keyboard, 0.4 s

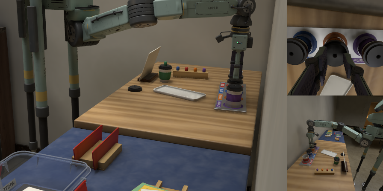R 353 338 1372, 0 100 0, -21 0 -98, 30. Base. Camera 445, 1 30 95, 100 -3 0

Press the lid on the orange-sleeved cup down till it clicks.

> f8
